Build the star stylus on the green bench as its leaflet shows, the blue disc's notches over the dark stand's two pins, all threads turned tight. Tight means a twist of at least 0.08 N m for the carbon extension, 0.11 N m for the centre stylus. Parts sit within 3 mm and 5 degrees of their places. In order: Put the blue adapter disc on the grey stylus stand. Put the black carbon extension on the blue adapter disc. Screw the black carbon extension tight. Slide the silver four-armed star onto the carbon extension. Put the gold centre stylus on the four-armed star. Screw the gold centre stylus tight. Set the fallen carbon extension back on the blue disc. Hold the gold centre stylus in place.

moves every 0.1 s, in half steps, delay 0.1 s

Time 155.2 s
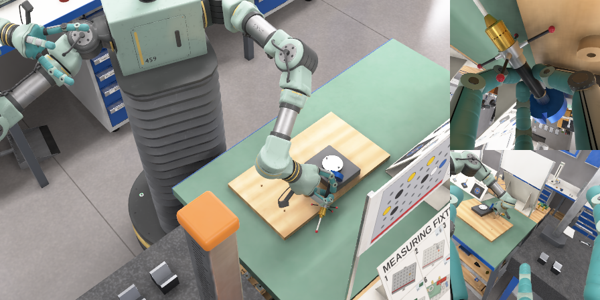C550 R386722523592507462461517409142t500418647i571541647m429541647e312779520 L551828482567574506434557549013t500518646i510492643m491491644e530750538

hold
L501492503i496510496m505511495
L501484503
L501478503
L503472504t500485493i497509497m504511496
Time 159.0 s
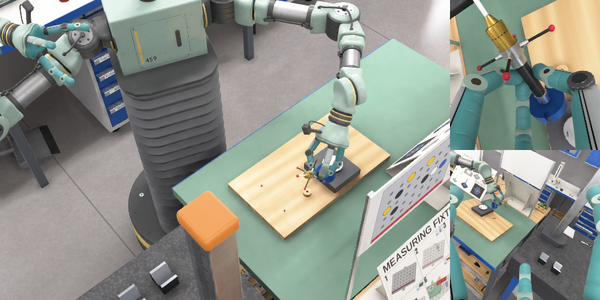C550 R386722523592507462461517409142t500418647i571541647m429541647e313779519 L543807484463575445423508563010t500518647i507492643m493492643e567759586

L498492512475490545500
L497492514476488544500
L497492514476484544500
L497494514477482542500
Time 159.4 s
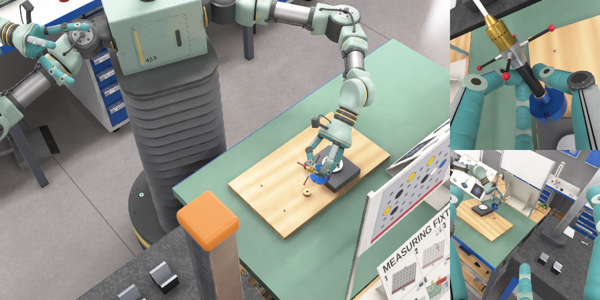C550 R386722523592507462461517409142t500418647i571541647m429541647e313779519 L542806485451558435419498559010t500518647i507492643m493492643e569767593

L496494516477478542500
L497494517478476540500
L499494518479472538500
L500494521480470537500
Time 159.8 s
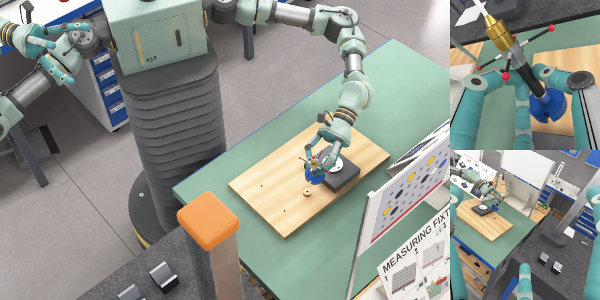C550 R386722523592507462461517409142t500418647i571541647m429541647e313779519 L542805487449536422414485549010t500518647i507492643m493492643e570776603

L502494522481466535500
L502494524481464533500
L504494525483460530500
L506494526484458528500
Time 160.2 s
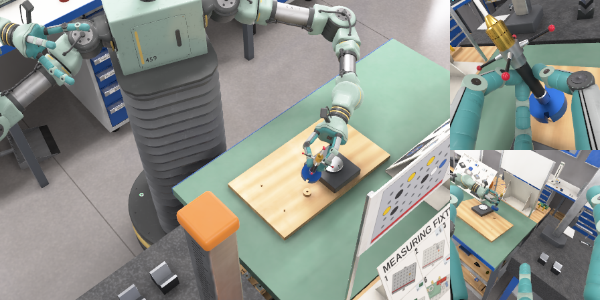C550 R386722523592507462461517409142t500418647i571541647m429541647e313779519 L542804489457521412411475537010t500518647i507492643m493492643e569780609

L507494529487456523500
L508494530488454521500
L510494531491452516500e494516536
L510494531493450512500e497506526
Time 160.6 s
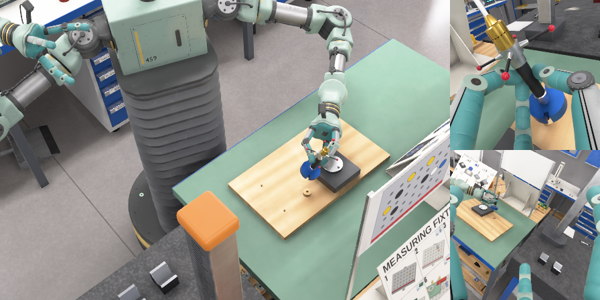C550 R386722523592507462461517409142t500418647i571541647m429541647e313779519 L544803492476511404408466519010t500518647i507492643m493492643e568785618

L512492532493450508500e500498516
L513494535495450504500
L517494535497448498500
L519496536499448493500
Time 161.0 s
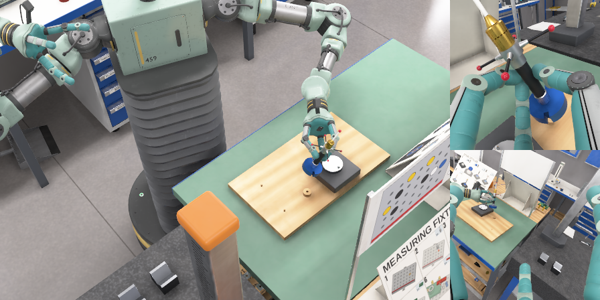C550 R386722523592507462461517409142t500418647i571541647m429541647e313779519 L546803497501508400408462496010t500518647i507492643m493492643e567786621

L519496536502448488500
L519498536506450485500
L519496536508452482500
L520496534510454478500
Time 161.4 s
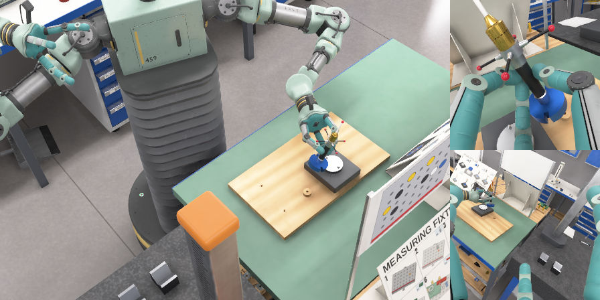C550 R386722523592507462461517409142t500418647i571541647m429541647e313779519 L550803502527508404410467472010t500518647i507492643m493492643e567789620

L520496534510456474500
L519496531511456472500
L519496531512458470500
L518496529514460471500
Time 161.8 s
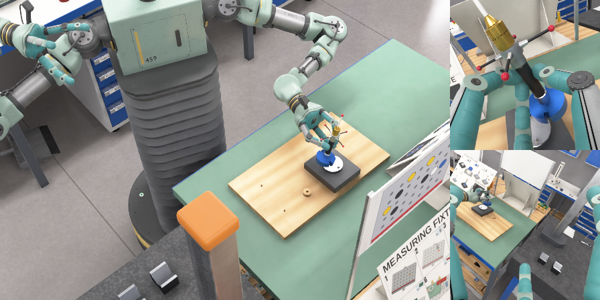C550 R386722523592507462461517409142t500418647i571541647m429541647e313779519 L554803507549508413415480450010t500518647i507492643m493492643e564795617

L518502526513466473500
L513510521510472478500
L510522515506482485500
L504528509505490491500
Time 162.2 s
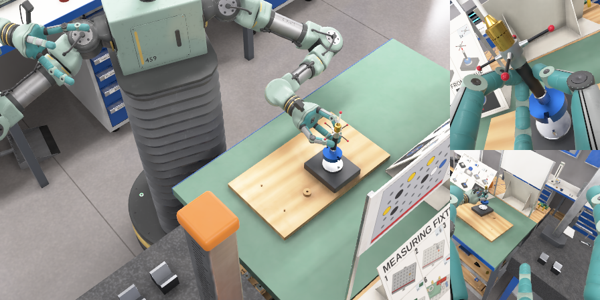C550 R386722523592507462461517409142t500418647i571541647m429541647e313779519 L557804510564506424424495436010t500518647i507492643m493492643e561802612

L503522506
L500514504501498498500
hold
L499500502
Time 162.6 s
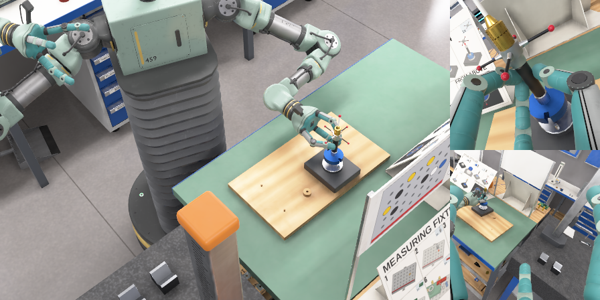C550 R386722523592507462461517409142t500418647i571541647m429541647e312779519 L557808511567505426426498433010t500518647i507492643m493492643e559805612

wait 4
L499494502
hold
hold
L499496502
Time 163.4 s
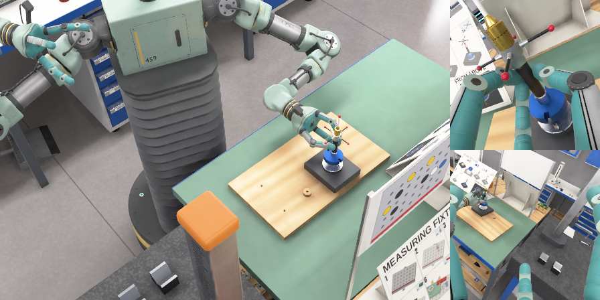C550 R386722523592507462461517409142t500418647i571541647m429541647e313779519 L557807511567505426426498433010t500518647i507492643m493492643e559805612

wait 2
L499498502
L497498501499498497500
L497502501
L497504501
L499508502499498497500
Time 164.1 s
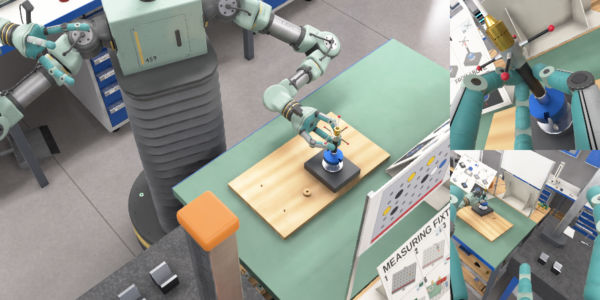C550 R386722523592507462461517409142t500418647i571541647m429541647e313779519 L557808511567505426426498433010t500518647i507492643m493492643e559806611

L499510502
L499512502
L501512503
L501512503
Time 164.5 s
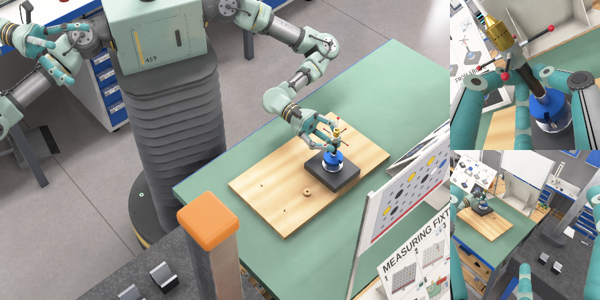C550 R386722523592507462461517409142t500418647i571541647m429541647e313779519 L557809511568504427427499432010t500518647i507492643m493492643e558807611

L501510503
L499510502
L499510502
L499512502
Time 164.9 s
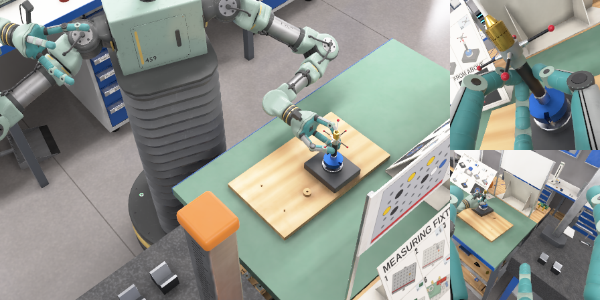C550 R386722523592507462461517409142t500418647i571541647m429541647e313779519 L557811511568504427427499432010t500518647i507492643m493492643e558807611

L499512502
L499510502
hold
hold
